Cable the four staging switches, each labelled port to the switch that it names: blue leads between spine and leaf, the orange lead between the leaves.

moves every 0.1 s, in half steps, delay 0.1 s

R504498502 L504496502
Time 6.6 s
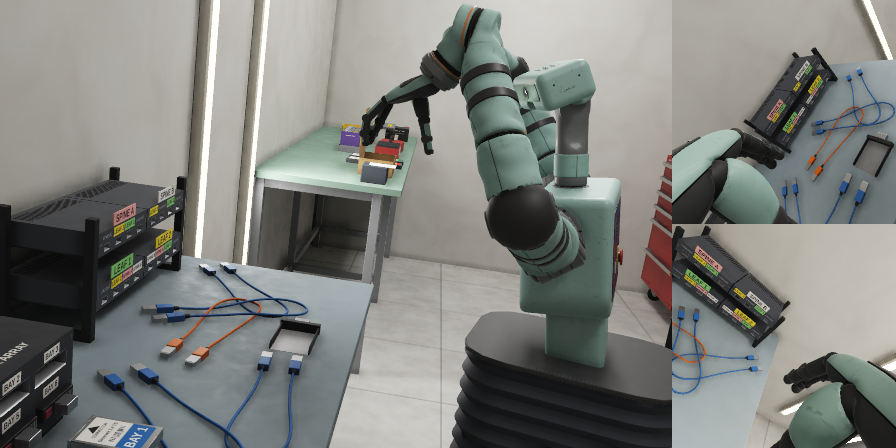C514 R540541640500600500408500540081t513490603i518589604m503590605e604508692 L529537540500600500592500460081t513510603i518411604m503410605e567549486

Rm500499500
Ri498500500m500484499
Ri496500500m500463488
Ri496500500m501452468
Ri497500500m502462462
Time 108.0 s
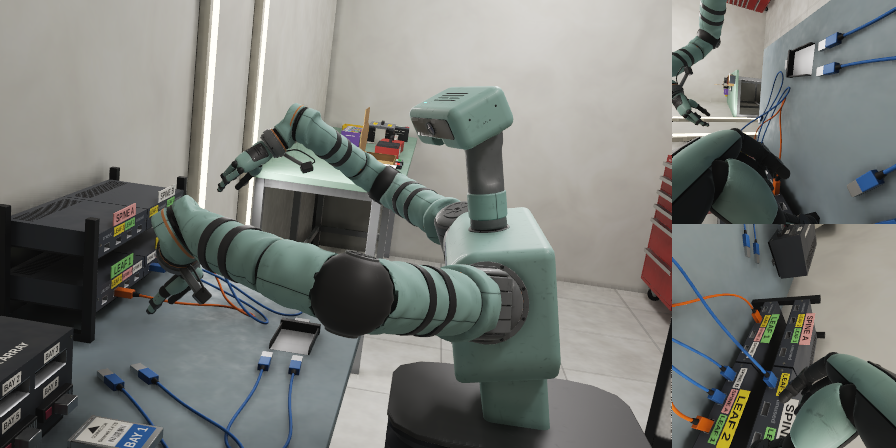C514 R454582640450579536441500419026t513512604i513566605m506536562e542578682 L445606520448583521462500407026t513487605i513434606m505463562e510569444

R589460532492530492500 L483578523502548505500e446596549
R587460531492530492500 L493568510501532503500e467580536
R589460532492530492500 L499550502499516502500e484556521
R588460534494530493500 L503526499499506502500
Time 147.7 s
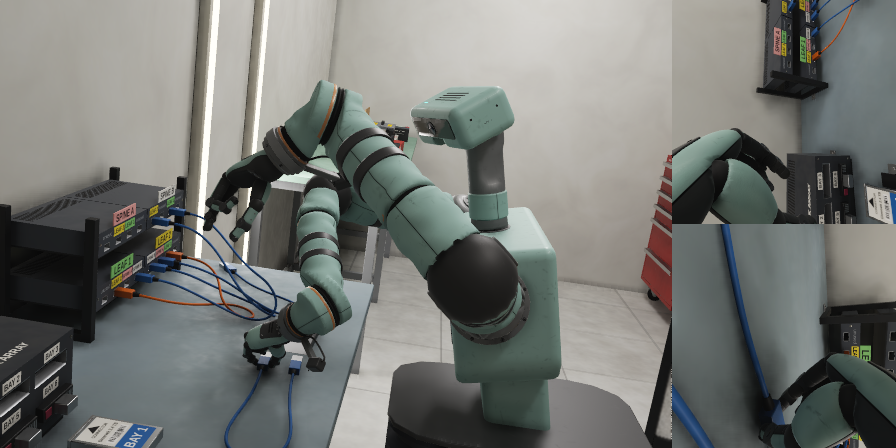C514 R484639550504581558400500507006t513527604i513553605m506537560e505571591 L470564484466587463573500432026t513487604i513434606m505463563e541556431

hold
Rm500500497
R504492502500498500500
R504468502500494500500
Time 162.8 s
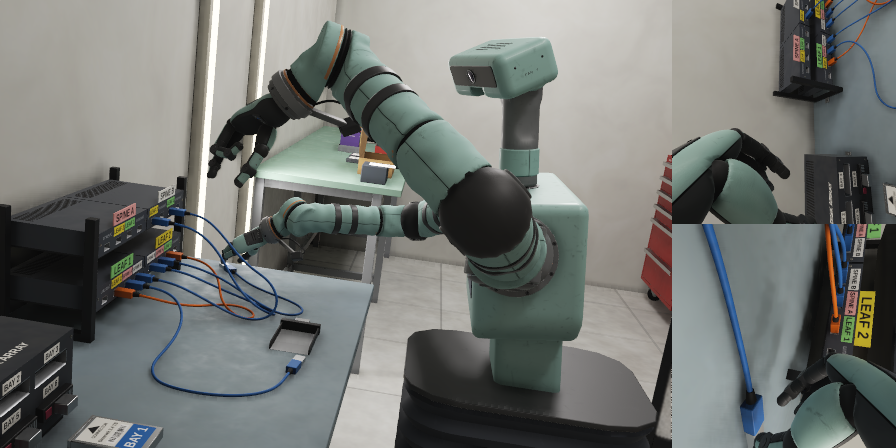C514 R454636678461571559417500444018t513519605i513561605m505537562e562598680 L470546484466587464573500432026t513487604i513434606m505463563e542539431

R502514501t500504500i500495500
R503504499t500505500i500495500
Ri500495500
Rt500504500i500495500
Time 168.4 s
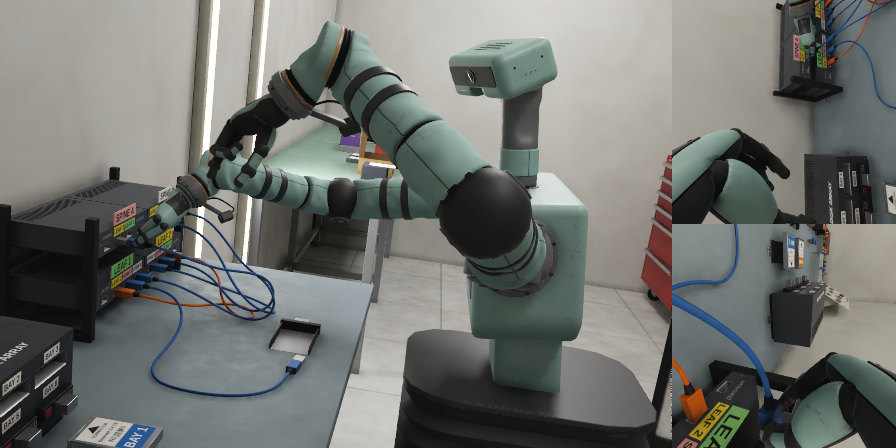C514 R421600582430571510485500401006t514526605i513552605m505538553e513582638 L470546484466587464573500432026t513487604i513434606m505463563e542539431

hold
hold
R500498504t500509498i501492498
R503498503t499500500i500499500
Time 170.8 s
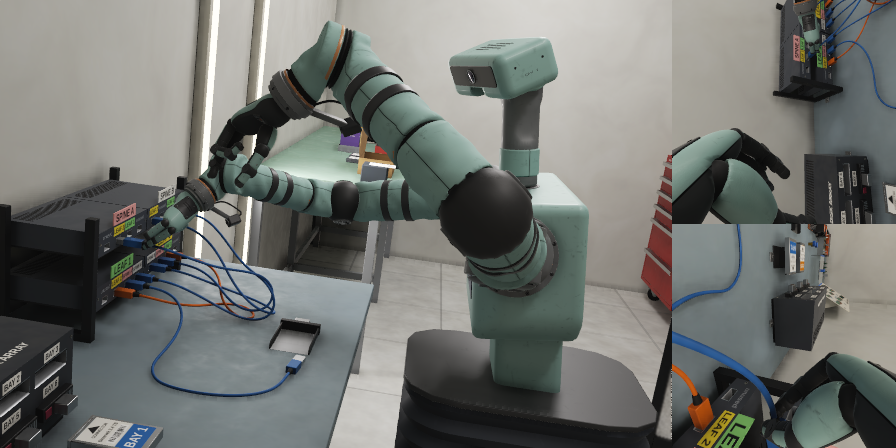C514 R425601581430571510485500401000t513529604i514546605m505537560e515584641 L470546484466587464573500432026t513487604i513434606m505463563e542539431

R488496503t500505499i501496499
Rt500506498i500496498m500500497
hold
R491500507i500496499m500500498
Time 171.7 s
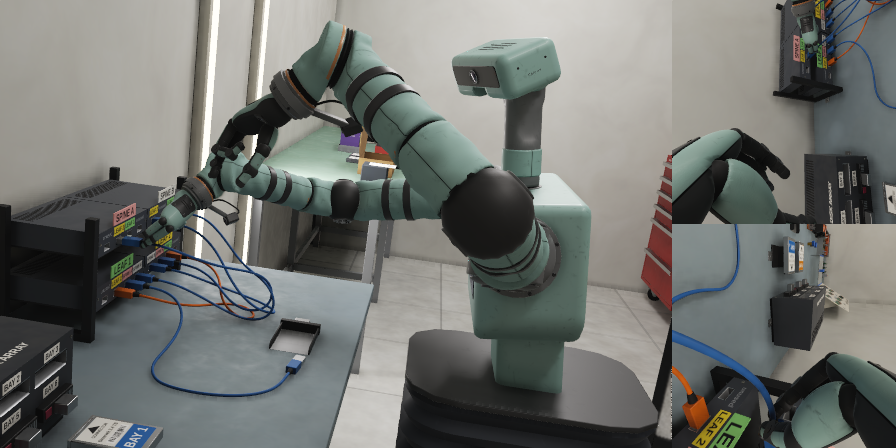C514 R424600581430571510485500401000t514528604i515543604m505537555e514583639 L470546484466587464573500432026t513487604i513434606m505463563e541539432

R482502505
R484500506
R488498508
R487498510
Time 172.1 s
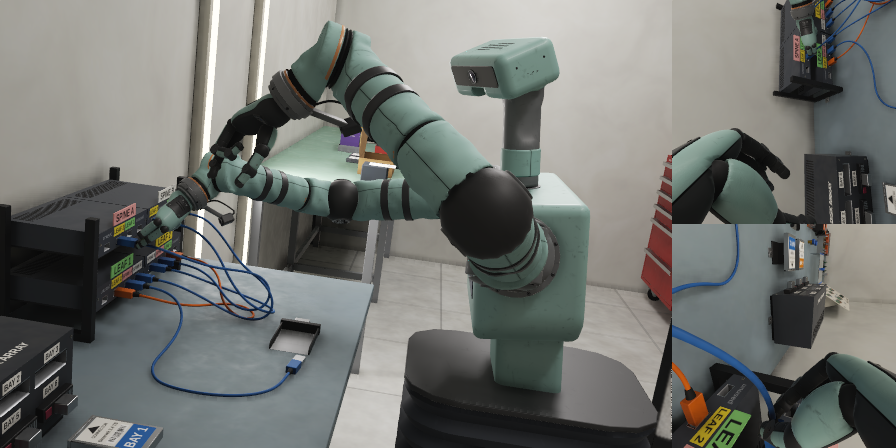C514 R421601581430571510485500401000t514528604i515543604m505537555e513583638 L470546484466587464573500432026t513487604i513434606m505463563e541539432

R485500509 L498498504498500499500
R490500509
R498500506
R502502505
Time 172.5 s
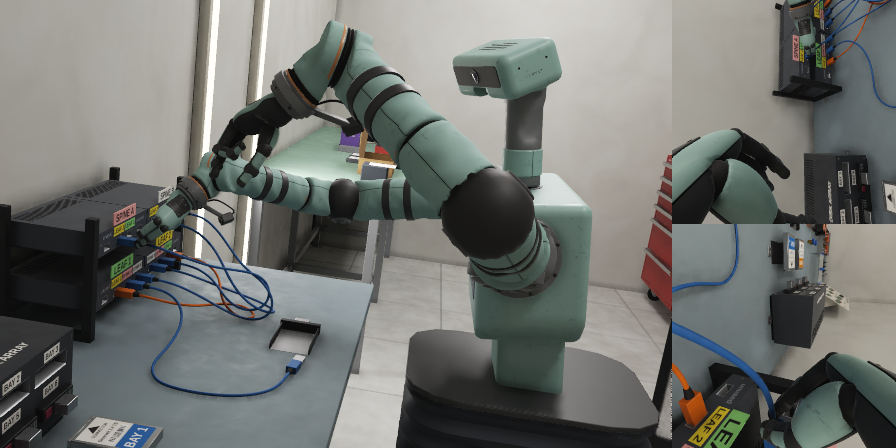C514 R421601581430571510485500401000t514528604i515544605m505537555e513582637 L470546483466587464573500432026t513487604i513434606m505463563e541539432

R507500503
L504496502
hold
Rt500504499i500498499
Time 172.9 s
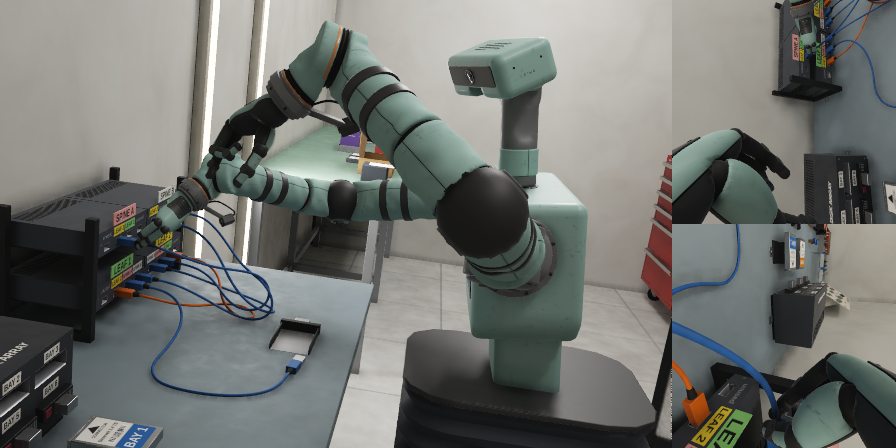C514 R422601581430571510485500401000t513529604i514545605m505537555e514583638 L469547484466587464573500432026t513487604i513434606m505463563e541539432

Rt500503499
Rm500500501
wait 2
R506496501
hold
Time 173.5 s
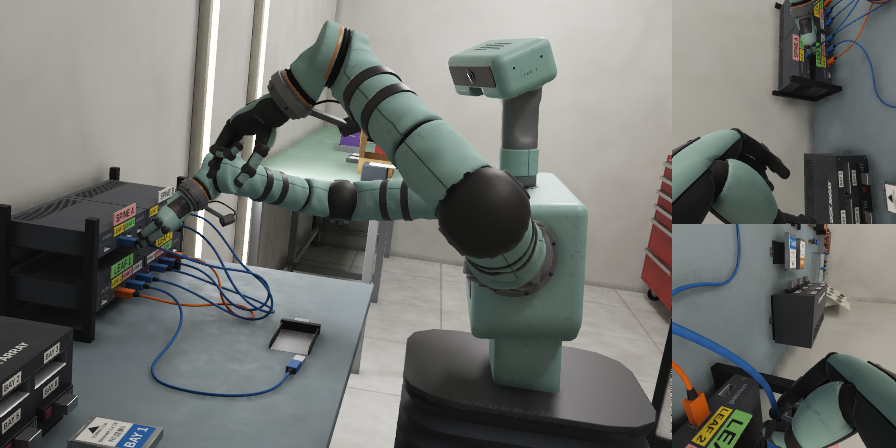C514 R422601581430571510485500401000t513529604i514545605m505537556e514583638 L470546484466587464573500432026t513487604i513434606m505463563e542539432

hold
Rm500500501
Rt500501500i500501500m500500502
R504492500t500493501i499509501
R520472498t500485501i499518501m500501503
R540452493500504500500t500484500i499519500m500501503
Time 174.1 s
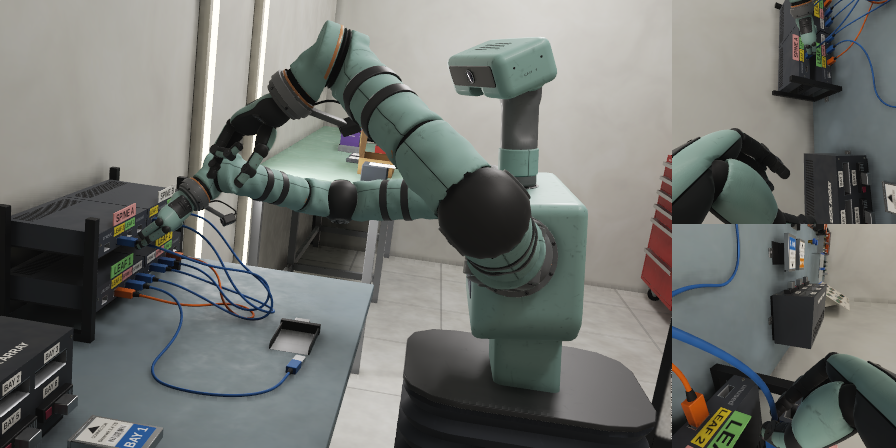C514 R423600581430571510485500401004t513527604i514549605m505537558e514583639 L470546484466587464573500432026t513487604i513434606m505463563e542539431

R564446482501520498500m500500502
R582450472500538496500m500500502e502478512
R592466464498546495500m500499502e496484494
R595482456498548495500e488488477
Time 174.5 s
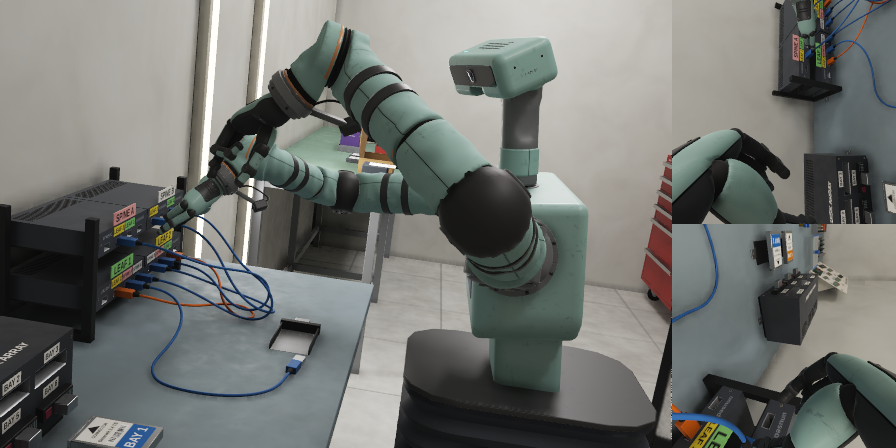C514 R438590576435572524466500406026t513513604i513565605m506537561e515579643 L470546484466587463573500432026t513487604i513434606m505463563e542538431

R595490456498550495500
R595494456498550495500
R598496455497550497500
R600496456497550497500
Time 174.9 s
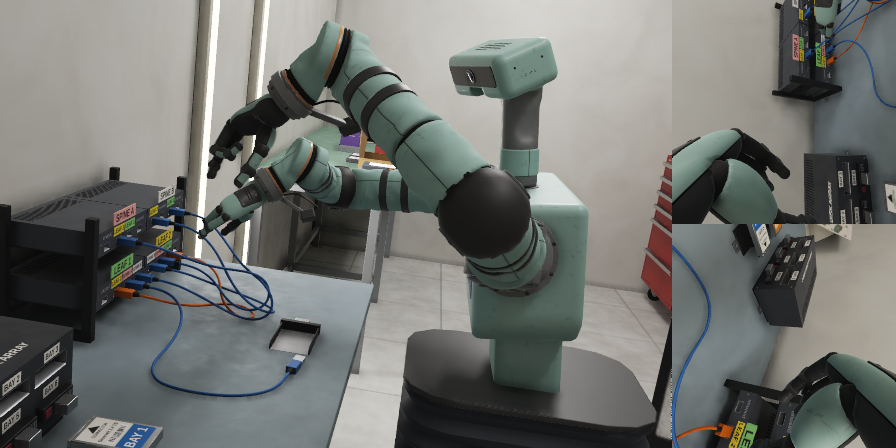C514 R459589567450575544434500425026t513512604i513566605m506537562e512575636 L470547484466587464573500432026t513487604i513434606m505463563e542539432

R599496454497548497500
R597496453497548497500e489382415
R596502455499548497500e507332409
R593514462497550497500e526346400
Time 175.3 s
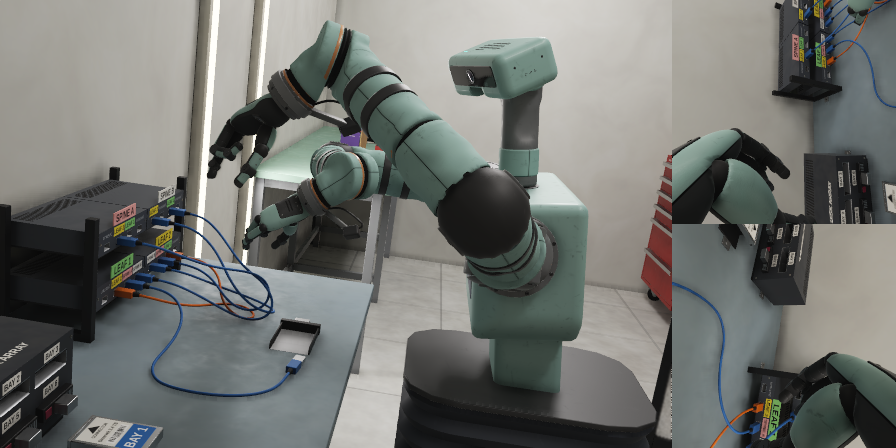C514 R480589557469577556412499453026t513512604i513566605m506536562e508560620 L470546484466587463573500432026t513487604i513434606m505463563e541539432

R579540469495550496500e533406394
R561566476494550498500e526466400
R534586487494550498500e514512419
R512598497494550498500e505544434
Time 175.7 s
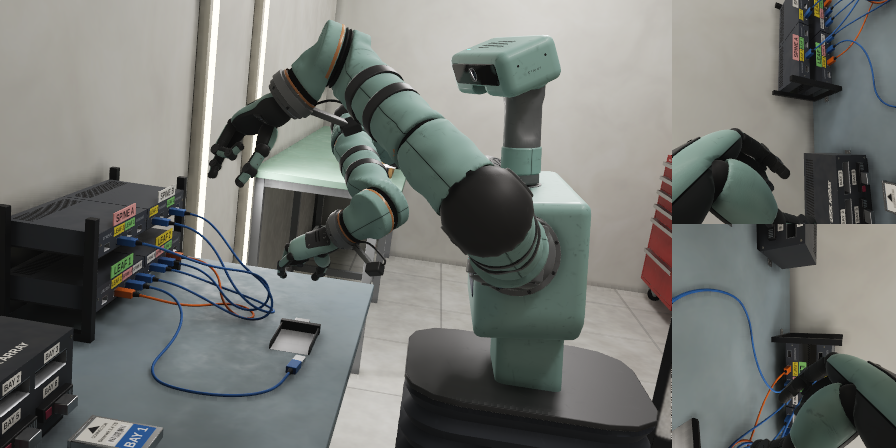C514 R497601550493578562401499489026t513512604i513566605m506536562e514538597 L470547483466587463573500432026t513487604i513434606m505463563e542538432

R501598503496548500500e497566451
R498594504495542502500e491584470
R501578503496528500500e492578483
R504554502497514501500e496554494
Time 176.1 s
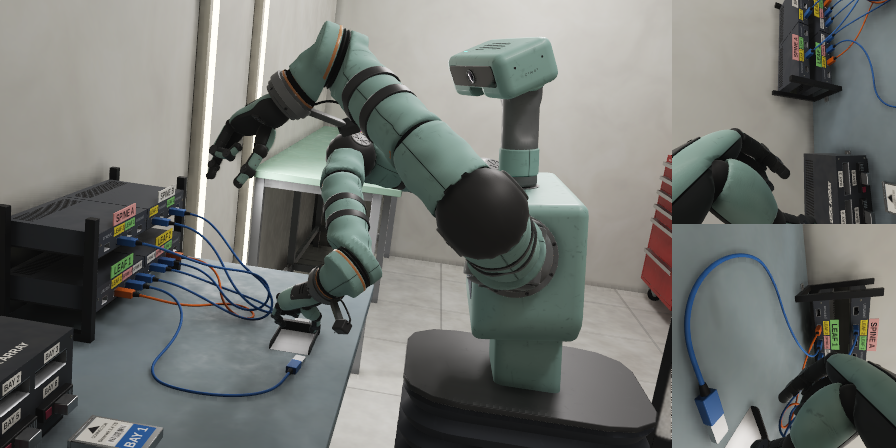C514 R497621550512580559402500521026t513512604i513566605m506536562e514551586 L470547484466587464573500432026t513487604i513434606m505463563e541539432

R504526502497506501500
R504506502
hold
hold
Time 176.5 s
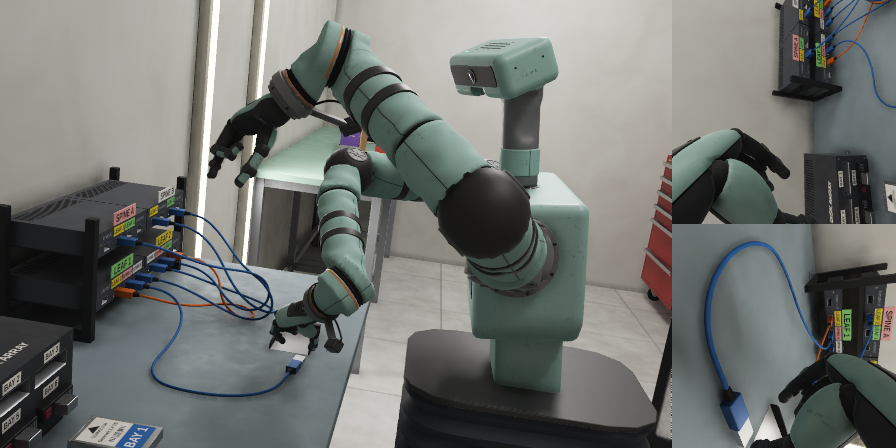C514 R497629550516581557404500528026t513512604i513566605m506536562e513558585 L470546484466587464573500432026t513487604i513434606m505463563e541538432

hold
R502498501
R501498503
R501498503
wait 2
R502514501500498500500t500506500i500495500
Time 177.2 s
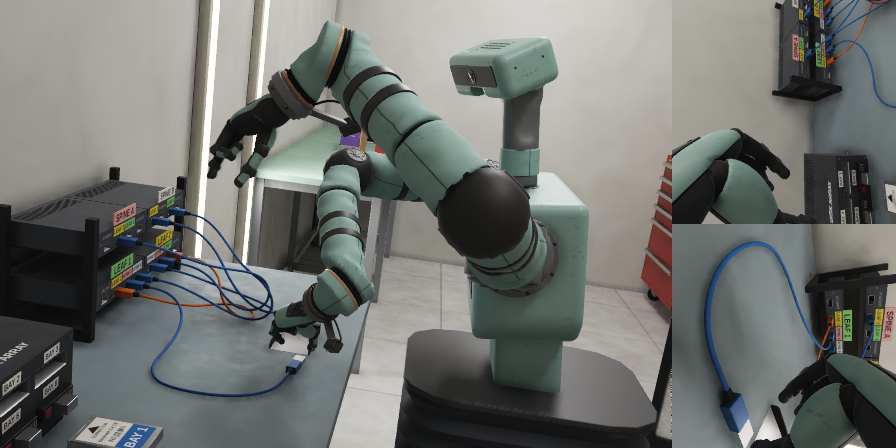C514 R497629550516581557404500528026t513512604i513566605m506536562e513558585 L470546484466587464573500432026t513487604i513434606m505463563e541538432

R502532501
R502538501
R502536501t500504500i500496500e499548502
R502526501t500503500i500496500e499546508
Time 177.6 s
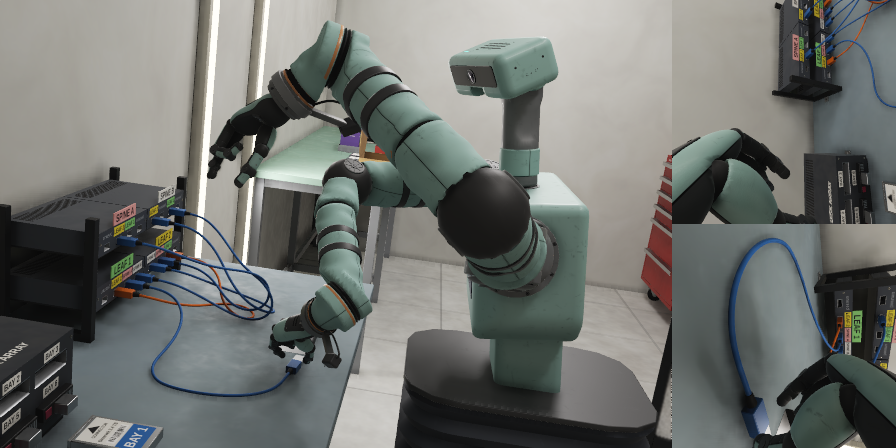C514 R497636550516581557404500527019t513517604i513561605m506536562e513563585 L470546484466587464573500432026t513487604i513434606m505463563e541538432

R503512503t500503500i500496500e499530508
R503502503t500503500i500496500
Rt500503500i500496500
R502498501t500503500i500496500
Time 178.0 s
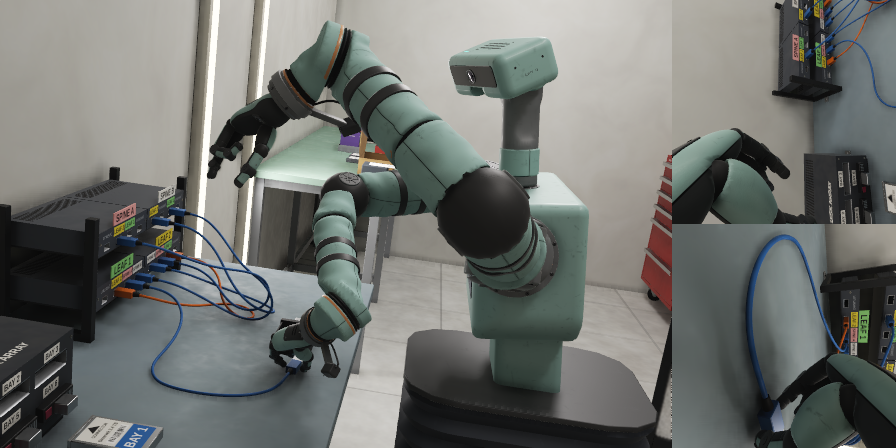C514 R497639550516581557404500527013t513521604i513557605m506536562e513570586 L470546484466587464573500432026t513487604i513434606m505463563e541538432

Rt500503500i500496500
Rt499504500i500496500
Ri500496500
Rt499500500i500499500
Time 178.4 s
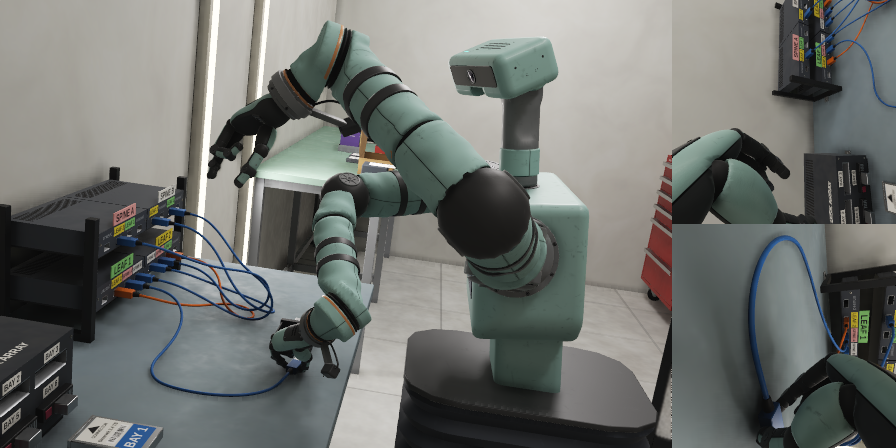C514 R497639550516581557404500527008t513524604i513553605m506536562e513570586 L470547484466587464573500432026t513487604i513434606m505463563e541538432

Rt501505499i501494498m500500499
Rt501512497i502488496m500500497
Rt502516495i503485494
Rm500500497
Rt501516495i502485495m500500497
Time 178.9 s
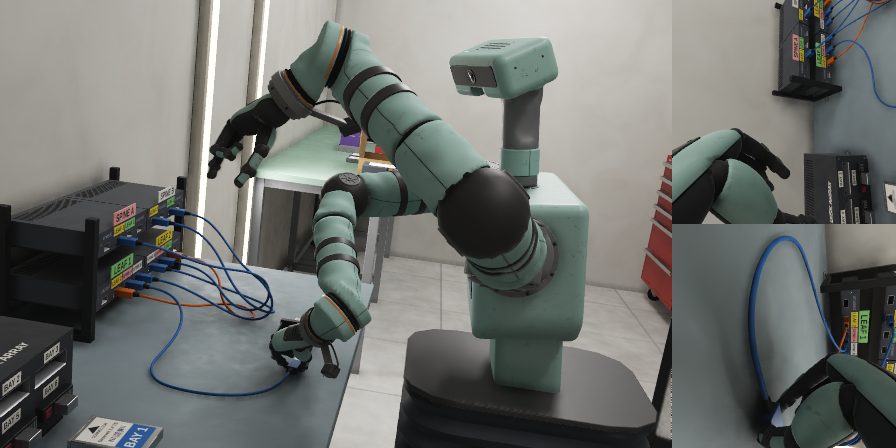C514 R497639550516581557404500527007t513525604i513551605m506537560e513570586 L470546484466587464573500432026t513487604i513434606m505463563e541538432

hold
Rm500500497
Rt502516495
R504486502500496500500
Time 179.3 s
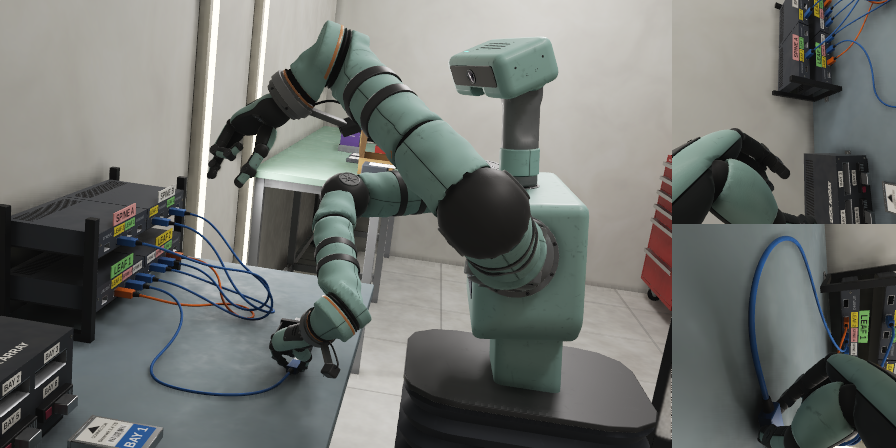C514 R497639550516581557404500527006t513525604i513551605m506537557e513570586 L470546484466587464573500432026t513487604i513434606m505463563e541538432

R504460502500492500500m500500498
R504436502499486502500
R504420502499474502500e497422516
R506410502500466500500m500501498e501414518
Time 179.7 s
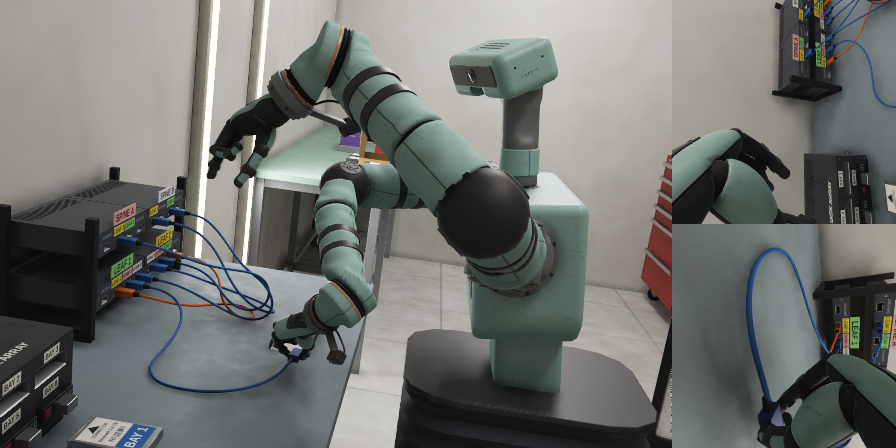C514 R497632550512581557402500521006t513525604i513551605m506537555e512563587 L470547484466587464573500432026t513487604i513434606m505463563e541538432

R506406501501466498500
R506408501501466498500
R504408502502464501500
R499408506502464501500e497468553
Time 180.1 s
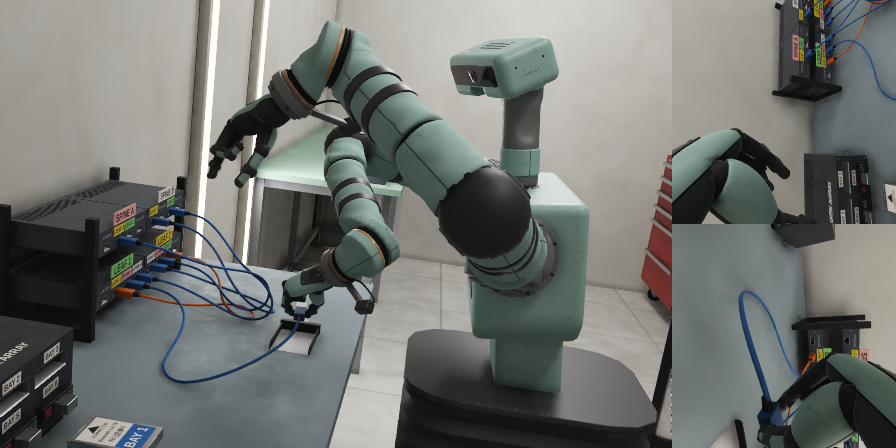C514 R497612550497581558400500494007t513525604i513551605m506538553e512546594 L470546484466587464573500432026t513487604i513434606m505463563e541538432

R490410513500466500500e492490564
R477420523500466500500
R459438534500464500500
R443458545500464500500
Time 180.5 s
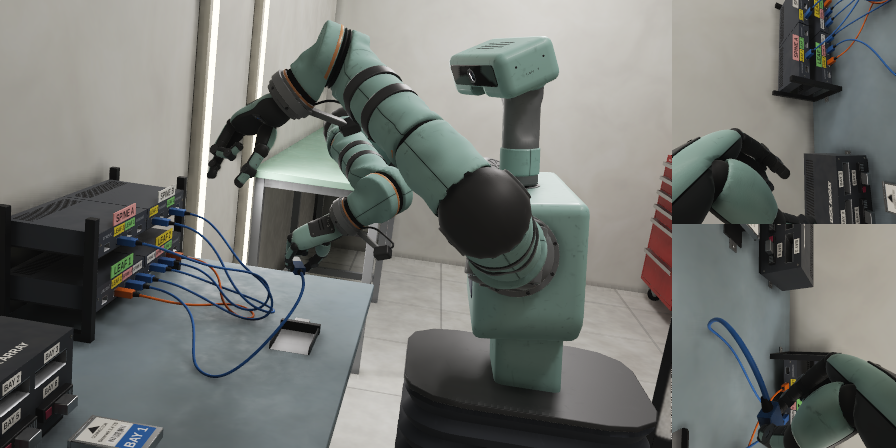C514 R495595551482581556405500470007t513525604i513551605m506538553e511542608 L470546484466587464573500432026t513487604i513434606m505463563e541538432

R434478552502464501500e489612591
R429492554502466501500
R428498556500466500500
R430500557500464500500
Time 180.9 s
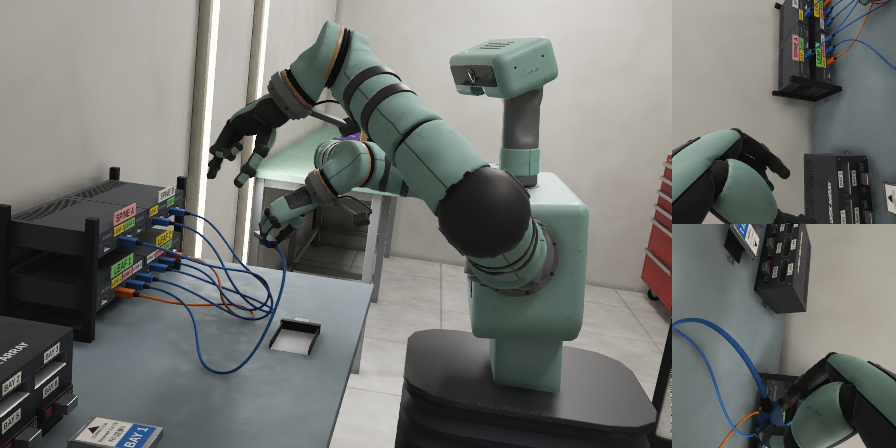C514 R479587562466581548418500442007t513525604i513551605m506538553e509562628 L470547484466587464573500432026t513487604i513434606m505463563e541538432

R430500557501464503500
R430500557501464503500
R430500557501464503500
R428500556499464502500
